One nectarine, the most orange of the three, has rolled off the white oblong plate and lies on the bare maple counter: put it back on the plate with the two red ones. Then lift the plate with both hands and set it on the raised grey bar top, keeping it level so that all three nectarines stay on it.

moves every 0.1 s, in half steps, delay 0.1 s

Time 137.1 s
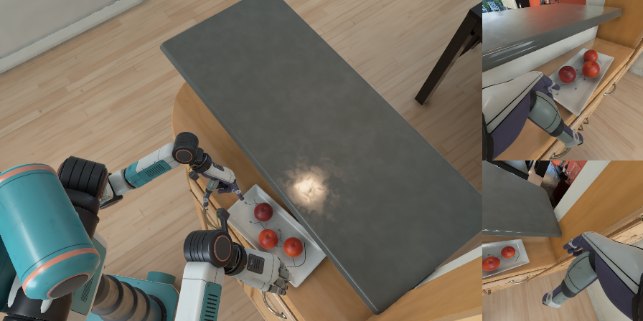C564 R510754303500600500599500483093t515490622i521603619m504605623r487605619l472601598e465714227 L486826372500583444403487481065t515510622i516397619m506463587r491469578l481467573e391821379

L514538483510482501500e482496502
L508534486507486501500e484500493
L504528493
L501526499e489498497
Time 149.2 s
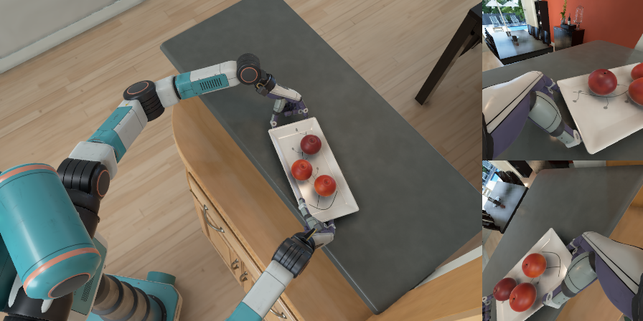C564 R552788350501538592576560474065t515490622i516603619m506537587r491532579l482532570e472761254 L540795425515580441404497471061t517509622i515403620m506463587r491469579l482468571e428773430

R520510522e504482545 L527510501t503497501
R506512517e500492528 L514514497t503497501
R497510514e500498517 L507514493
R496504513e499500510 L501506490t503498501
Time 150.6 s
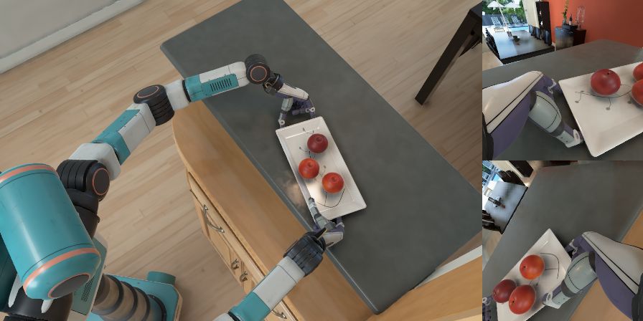C564 R558792351500537593576560475061t515490622i517595621m506537587r491532579l482532570e473755262 L545800428516580442405498470058t517509622i519408622m506463587r491469579l482468571e436774427

R504472476e502490480 L490472519t498501500i501501500
R501456479 L489460512i497490498
R487450473i499508499 L479452502i496487497
R467454462i498512497 L460454487
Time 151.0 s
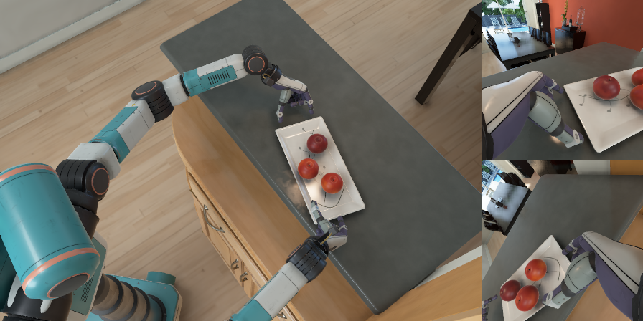C564 R558785347500537593576560476058t515490622i518590622m506537587r491532579l482532570e474753258 L543793432516579441404498471061t516510622i518405621m506463587r491469579l482468571e435771428

R448458450i498512497 L443456473i498494498
R438458443 L432456464
R440460444 L432458464
R444464449 L436464469
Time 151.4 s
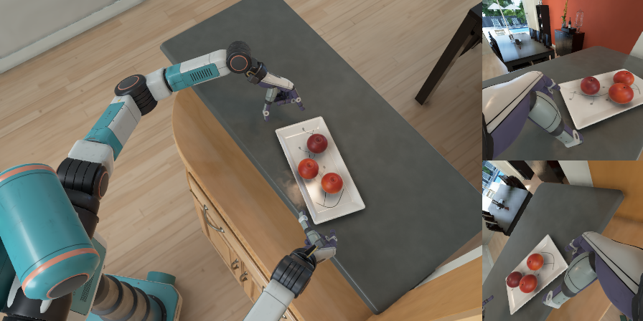C564 R547776336501537593576560476065t515490622i515603619m506537587r491532579l482532570e473747239 L530784426516580442404498471065t516510622i515397619m506463587r491469579l482468571e423769433

R453472457e479490435 L446470475
R466478469e484500456 L462478482
R480486483 L477486489
hold
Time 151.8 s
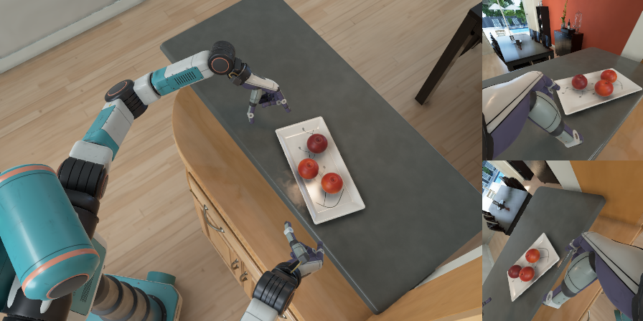C564 R538770327500537593576560476065t515490622i515603619m506537587r491532579l482532570e469744225 L520778421516580442404498471065t515510622i515397619m506463587r491469579l482468571e415775432

hold
hold
hold
hold
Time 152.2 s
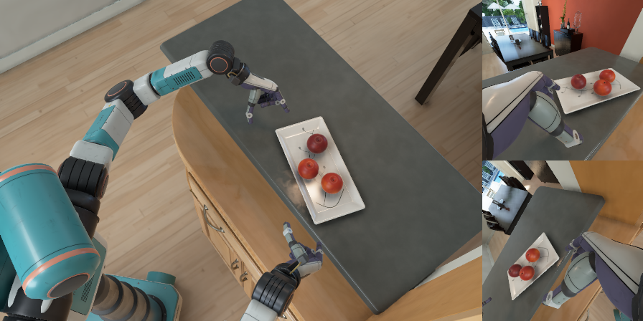C564 R538770327500537593576560476065t515490622i515603619m506537587r491532579l482532570e468744224 L520778421516580442404498471065t515510622i515397619m506463587r491469579l482468571e415775432

hold
hold
hold
hold
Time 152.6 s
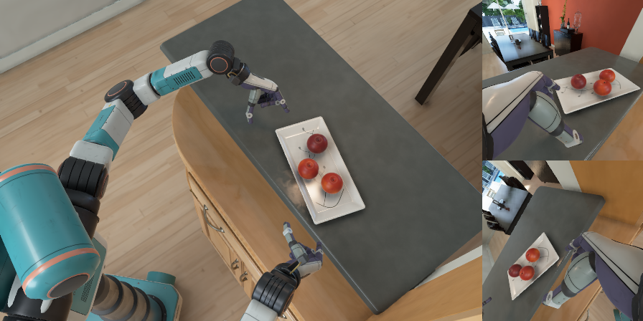C564 R538770327500537593576560476065t515490622i515603619m506537587r491532579l482532570e468744224 L520778421516580441404498471065t515510622i515397619m506463587r491469579l482468571e415775432

hold
hold
hold
hold
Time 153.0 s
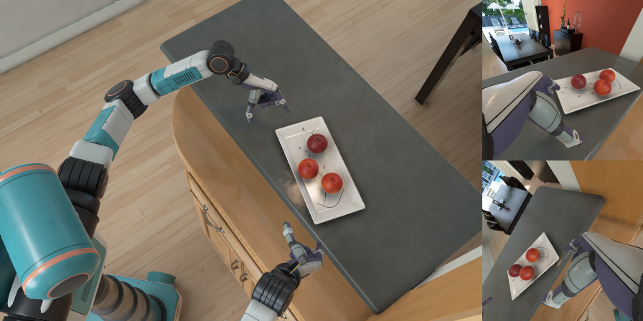C564 R538770327500537593576560476065t515490622i515603619m506537587r491532579l482532570e468744224 L520778420516580441404498471065t515510622i515397619m506463587r491469579l482468571e415775432

done
